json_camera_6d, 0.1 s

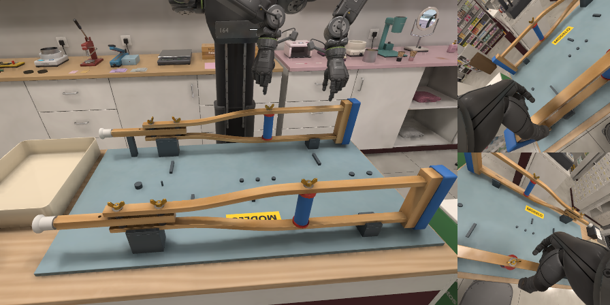R 130 -224 854, 12 63 77, -32 76 -57, 33, tips 13 8 105, 12 70 105, 5 36 63, -8 34 56, -18 33 50. L 347 -209 890, -1 70 71, -8 -71 70, 33, tips 13 -8 104, 12 -70 105, 5 -37 62, -8 -33 55, -18 -33 50. Base. Camera 551, -1 -83 -55
{"right": {"position": [0.130, -0.224, 0.854], "rotation": [0.940, 0.181, -0.288, -0.320, 0.758, -0.569], "gripper": 0.033, "thumb": [0.013, 0.008, 0.105], "index": [0.012, 0.070, 0.105], "middle": [0.005, 0.036, 0.063], "ring": [-0.008, 0.034, 0.056], "little": [-0.018, 0.033, 0.050]}, "left": {"position": [0.347, -0.209, 0.890], "rotation": [-0.997, 0.051, -0.057, -0.076, -0.712, 0.698], "gripper": 0.033, "thumb": [0.013, -0.008, 0.104], "index": [0.012, -0.070, 0.105], "middle": [0.005, -0.037, 0.062], "ring": [-0.008, -0.033, 0.055], "little": [-0.018, -0.033, 0.050]}, "base": [0.000, 0.000, 0.000]}

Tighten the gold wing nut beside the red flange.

{"right": {"position": [0.115, -0.242, 0.845], "rotation": [0.987, 0.083, -0.140, -0.152, 0.781, -0.606], "gripper": 0.033, "thumb": [0.013, 0.009, 0.105], "index": [0.012, 0.070, 0.105], "middle": [0.005, 0.036, 0.063], "ring": [-0.008, 0.034, 0.055], "little": [-0.017, 0.033, 0.050]}, "left": {"position": [0.345, -0.254, 0.879], "rotation": [-0.997, 0.052, -0.056, -0.076, -0.715, 0.695], "gripper": 0.033, "thumb": [0.013, -0.008, 0.105], "index": [0.012, -0.070, 0.105], "middle": [0.005, -0.037, 0.062], "ring": [-0.008, -0.033, 0.055], "little": [-0.017, -0.033, 0.050]}, "base": [0.000, 0.000, 0.000]}
